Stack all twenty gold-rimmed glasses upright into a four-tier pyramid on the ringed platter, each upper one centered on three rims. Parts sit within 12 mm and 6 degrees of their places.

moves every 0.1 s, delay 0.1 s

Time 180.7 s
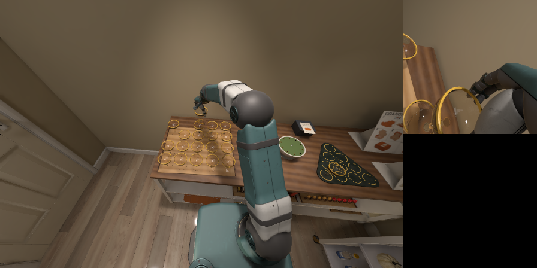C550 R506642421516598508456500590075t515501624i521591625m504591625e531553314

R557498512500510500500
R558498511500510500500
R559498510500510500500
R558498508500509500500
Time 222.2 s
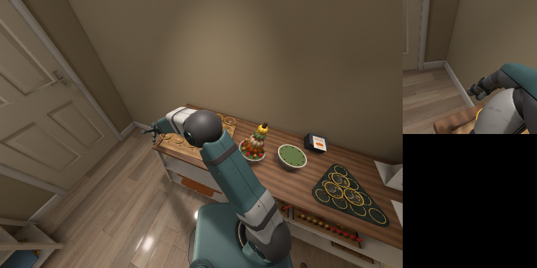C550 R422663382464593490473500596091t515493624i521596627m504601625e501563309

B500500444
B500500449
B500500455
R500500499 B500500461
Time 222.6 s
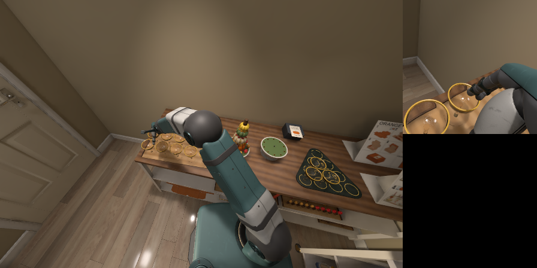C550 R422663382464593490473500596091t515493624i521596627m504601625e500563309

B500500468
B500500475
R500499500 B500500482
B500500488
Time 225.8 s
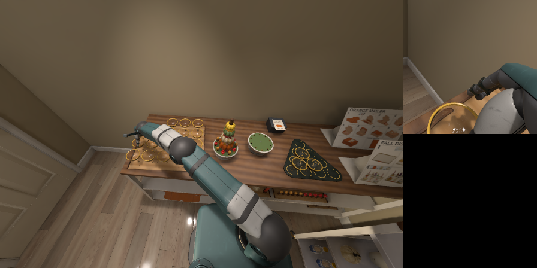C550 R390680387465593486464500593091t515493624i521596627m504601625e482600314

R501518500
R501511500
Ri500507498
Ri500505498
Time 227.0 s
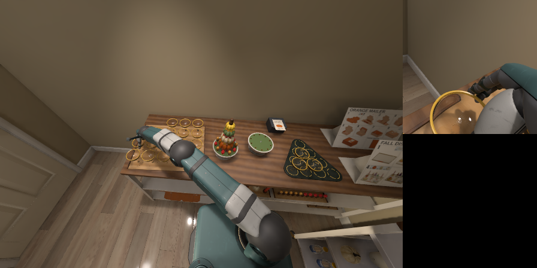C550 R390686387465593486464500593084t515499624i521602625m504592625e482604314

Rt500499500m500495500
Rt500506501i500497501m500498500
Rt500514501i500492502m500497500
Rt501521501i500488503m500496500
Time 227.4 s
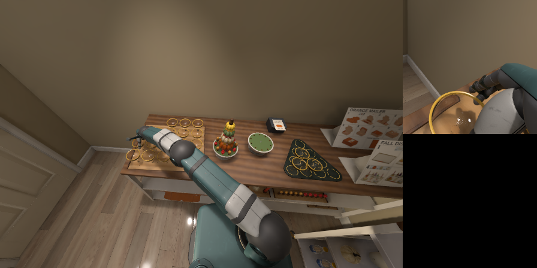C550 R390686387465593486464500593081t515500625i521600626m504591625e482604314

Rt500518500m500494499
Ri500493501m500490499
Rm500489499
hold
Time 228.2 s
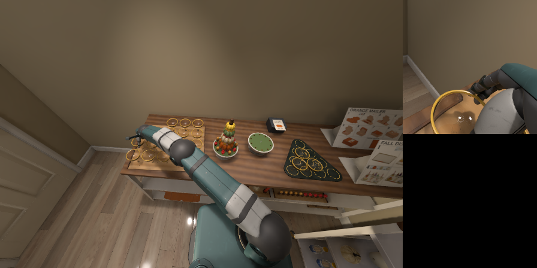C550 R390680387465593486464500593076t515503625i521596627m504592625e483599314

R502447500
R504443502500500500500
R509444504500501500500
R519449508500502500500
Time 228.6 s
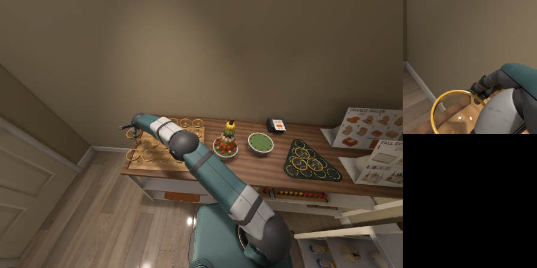C550 R392657388465593487465500594076t515503625i521596627m504592625e486585312

R529457513500504500500
R540471518500506500500
R547486521500507499500
R551495523500508499500
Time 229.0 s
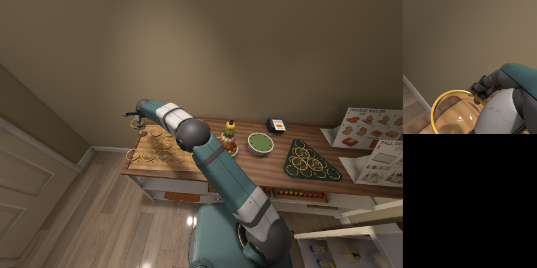C550 R410644397464593490473500596076t515503625i521596627m504592625e495572312

R552499524500508500500
R552500524500508500500
R552500524500508500500
R553500524499509499500
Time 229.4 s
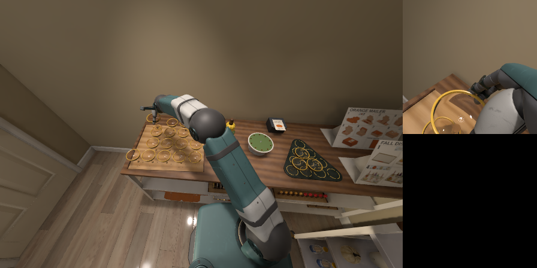C550 R429644406463593495484499599076t515503625i521596627m504592625e505565314

R553500524499509500500
R553500524500509500500
R552499524500508500500
R553500524500508499500
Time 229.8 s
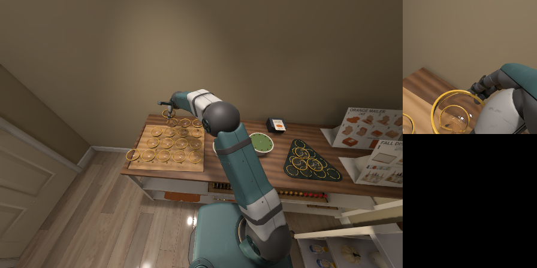C550 R451644417462593499498500600076t515503625i521596627m504592625e514562316

R554500523500508499500
R554500521500509500500
R555499519500509500500
R555500518500509500500
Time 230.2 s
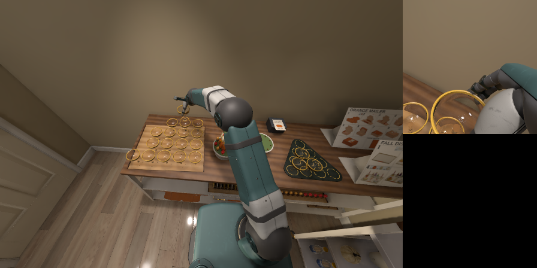C550 R474644426463593504511500599076t515503625i521596627m504592625e522561319

R556500517500509500500
R556500515500509500500
R557500513500509500500
R558500511500509500500
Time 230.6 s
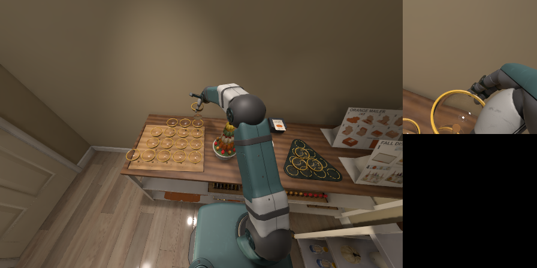C550 R498644433463593509524500597076t515503625i521596627m504592625e531560321

R557500510500509500500
R558499508500509499500
R558499505500508499500
R558500503501509500500
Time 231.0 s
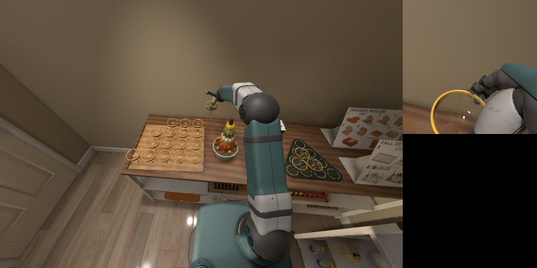C550 R522644437465593513537500593076t515503625i521596627m504592625e539559322

R558500502501509500500
R558500499500509500500
R558500497500509500500t499515500m501490499
R558500495500509500500
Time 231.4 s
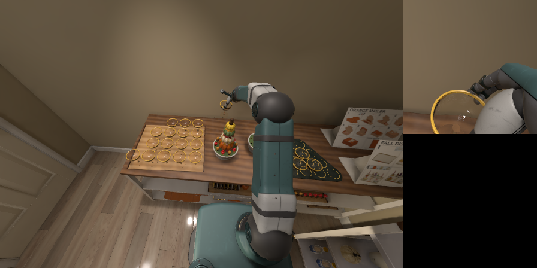C550 R550644437468593519551500586076t515503625i521596627m504592625e548558321

R557500493500509500500
R557500491500509500500
R557500488500509500500
R557499486500509499500
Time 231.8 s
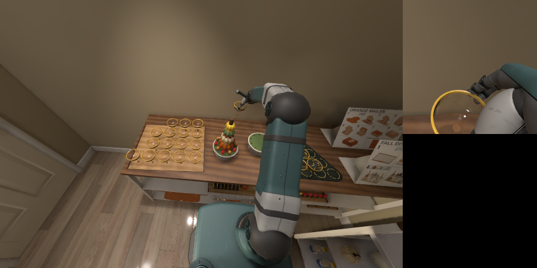C550 R571645434470593523561500579076t514503625i521595627m504592625e557557319

R556499484500509499500
R556500482500509500500
R555500480499509500500
R554500478499509500500
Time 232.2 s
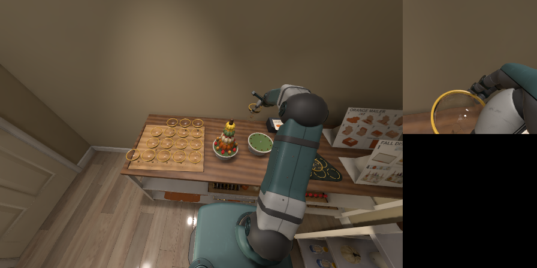C550 R594644427474593527571500570076t514503625i521595627m504592625e565556316

R553500477500509500500
R552500475500509500500
R552500473500509500500
R551500472500509500500t501515500i499495501
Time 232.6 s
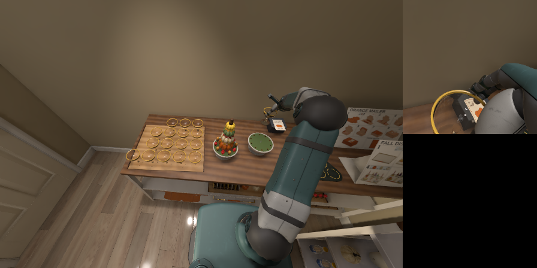C550 R617645417477593530580500560076t514503625i521595627m504592625e572555312

R551499471500509500500
R550499471500509500500
R550500470500509500500
R550500470500509500500
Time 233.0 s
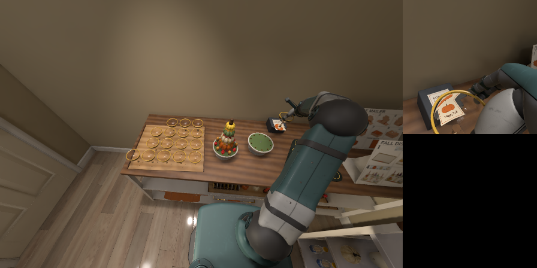C550 R641645404482593533589501546076t515503625i520596627m504592625e580555307

R550500471500509499500
R550500471500509499500
R550502470500509500500
R547511471500509500500
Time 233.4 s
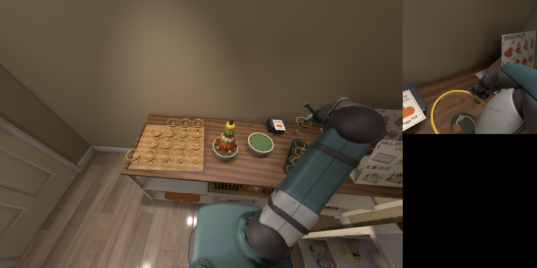C550 R662646392487593535594500534076t515503625i520596627m504592625e588557304

R543522474500508500500
R532537481500506500500
R521547487
R510553493500501499500
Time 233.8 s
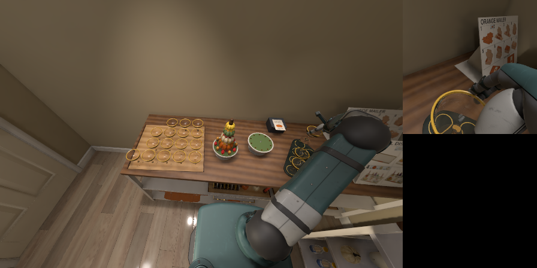C550 R673660385489593536596501527076t515503625i520596627m504592625e596566305

R504553497
R501543499
R501531499
R500516499
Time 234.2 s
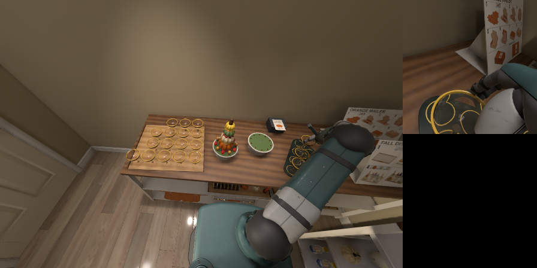C550 R675679385490593536596500527076t515503625i520596627m504592625e601577308

hold
hold
hold
hold
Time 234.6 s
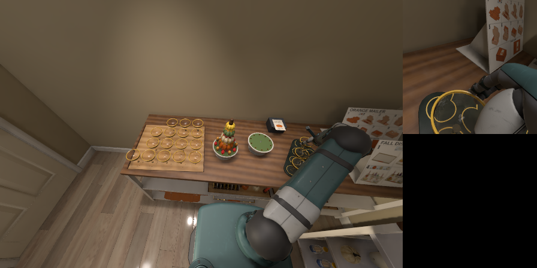C550 R675680385490593536596500527076t515503625i520596627m504592625e602578309

R500499499
hold
R500499499
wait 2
R499506500
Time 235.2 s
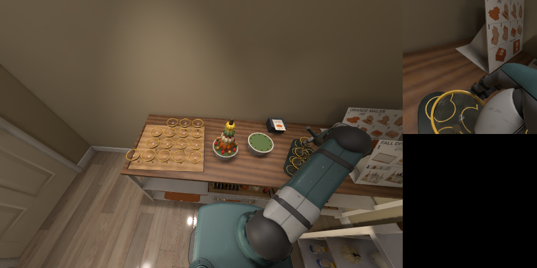C550 R675680384490593536596500527076t515503625i520596627m504592625e602577309

R499512500
R499514500
R499512500
R499506500
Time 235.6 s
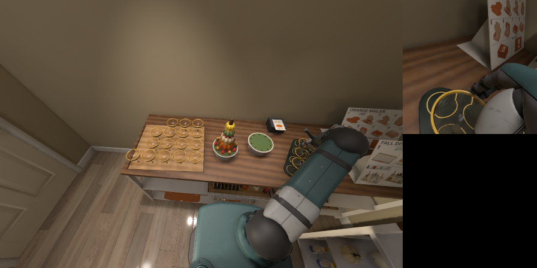C550 R674685384490593536596500527076t515503625i520596627m504592625e603581310

hold
hold
hold
hold
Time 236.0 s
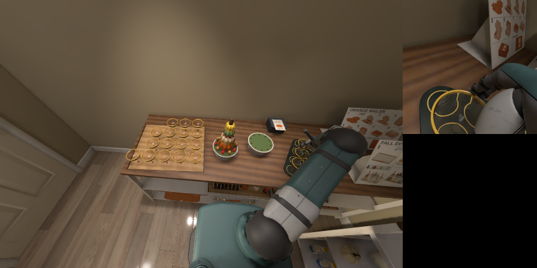C550 R674686384490593536596500527076t515503625i520596627m504592625e603581310

R500501500t501511501i500496501m500493500
Rt500504500i500499500m500498500
Rt500499500i500501500m500501500
Rt500497500i500503499m500503500
Rt500496500i500503499m500505500
R500500500
Rt500498500i500503499
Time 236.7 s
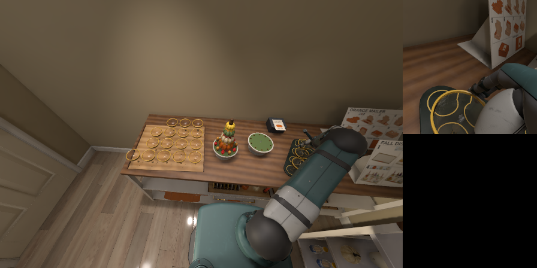C550 R674686384490593536596500527083t515498625i521596627m504596625e603581310

Ri500505499
hold
hold
R500486500i500499500
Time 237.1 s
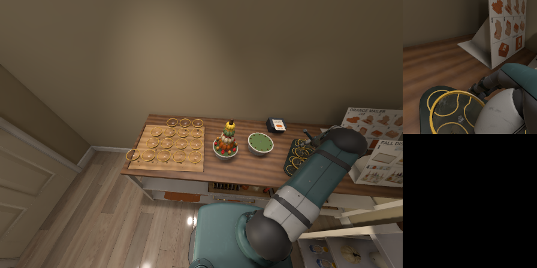C550 R674686384490593536596500527086t515497625i521599626m504597625e603581310

R499470500i500495501
R498456500t500498500i500498500m500503500
R496448500500499500500t500497500i501504499
R493445500499498500500t500497500i501507498
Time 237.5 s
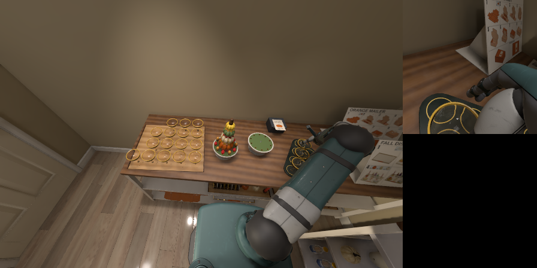C550 R674672384490593536596500527084t515496625i520592628m504598625e599570306

R489445500499497500500i501507498
R485446501499496499500i500505498
R481448501498495499500
R474451501497494499500i500505498
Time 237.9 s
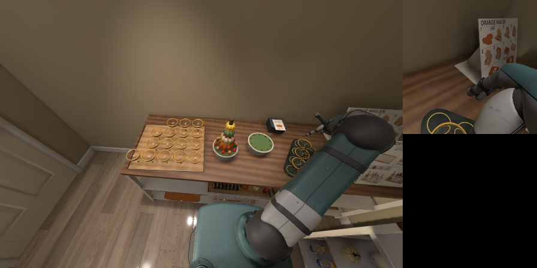C550 R669648384490593534595498531089t515494625i521596627m504600625e590557300

R466456502497492498500
R458465502496489497500
R451474502496487496500
R447482502496486496500
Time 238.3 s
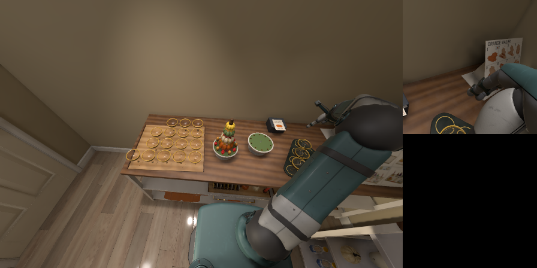C550 R650630384490596527588496546089t515494625i521596627m504600625e578545294

R444488503496486496500
R443491503495485496500
R442492503495484496500
R442491503496484496500
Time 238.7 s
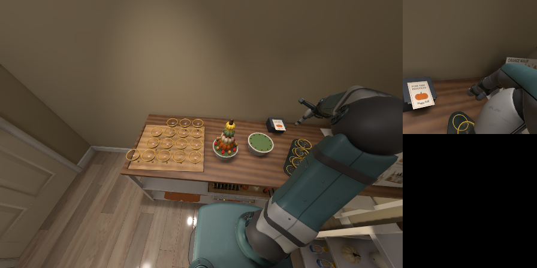C550 R630626384491598520578494563089t515494625i521596627m504600625e566538287

R442491503496483495500
R442491503496483495500
R442491503496483496500
R442491503497482495500
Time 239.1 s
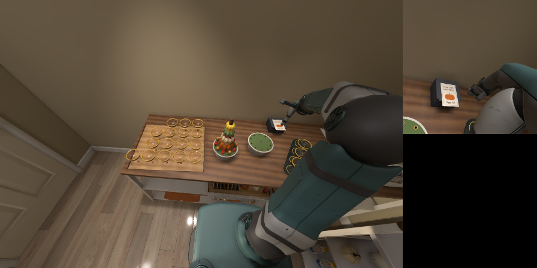C550 R606622384495599513559492580089t515494625i521596627m504600625e556534280

R442491503497482495500
R442491502497482495500
R442491502497481495500
R443492503498481495500
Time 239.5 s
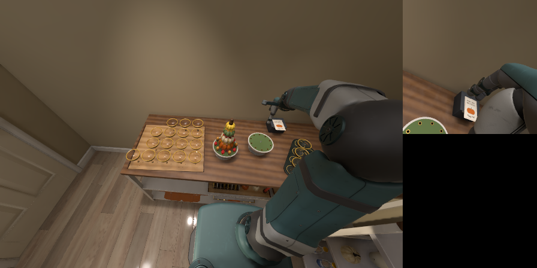C550 R583618383500600508535492593089t515494625i521596627m504600625e550531274

R444492503498482495500
R444492502498482495500
R444492502499481495500
R445492502499482495500
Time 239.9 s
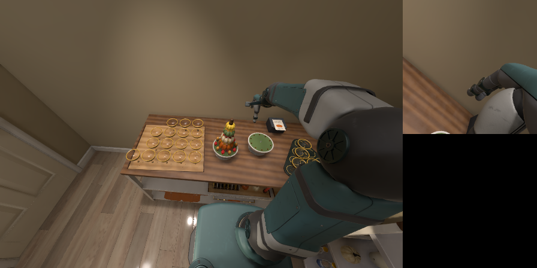C550 R560614384507600507507493600089t515494625i521596627m504600625e546530270

R445492502499482495500
R445492501500481495500
R445492501500481495500
R444491501500482495500
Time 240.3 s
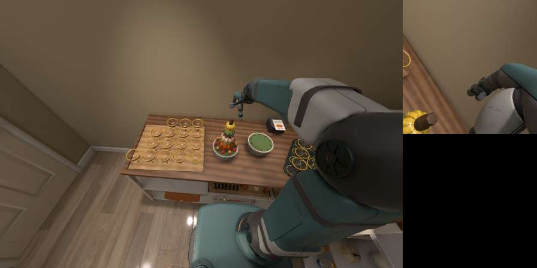C550 R538610384513599509479494598089t515494625i521596627m504600625e544530268

R444492501500482495500
R444494500501481495500
R444497500501482495500
R446509500501483496500
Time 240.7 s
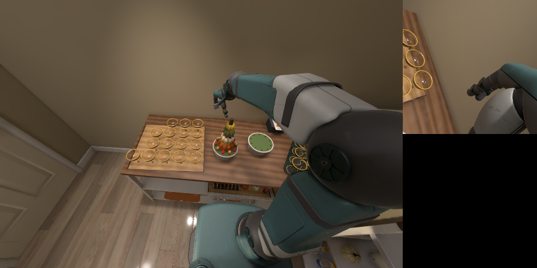C550 R516607383518597514453496588089t515494625i521596627m504600625e542531271

R449524500501484496500
R458538500501487496500
R467548500501490497500
R476553500501493498500
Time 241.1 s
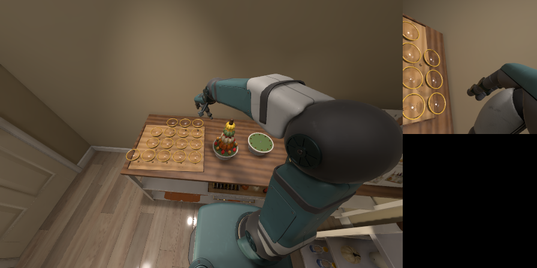C550 R498619384521596519435499576089t515494625i521596627m504600625e536533280

R482554499501495499500
R486555499501496499500
R489555499501497499500
R492556500500498500500
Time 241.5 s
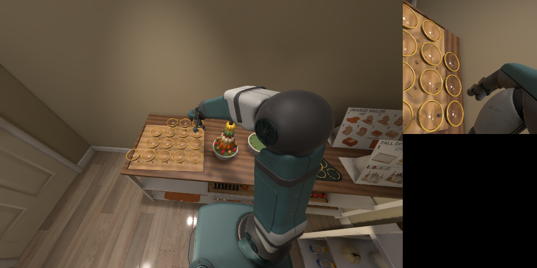C550 R491642384521595522429500570090t515494625i521596627m504600625e530538292

R494556499500499500500
R496555499501499500500
R498552499501499500500
R499543500
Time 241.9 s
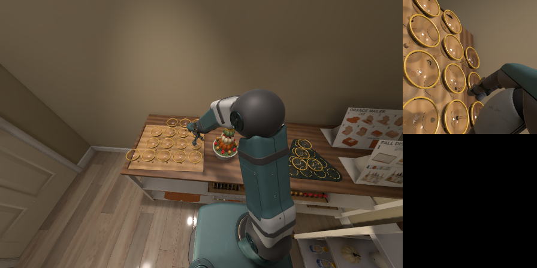C550 R489666383521595522428500569090t515494625i521597627m504600625e523548306

R499530500
R500515499
R500504499
R500500500
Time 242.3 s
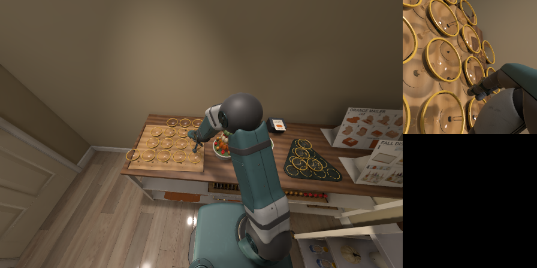C550 R489677383521595523427500569090t515494625i521597627m504600625e521552310

hold
hold
hold
R500509500
R500518500
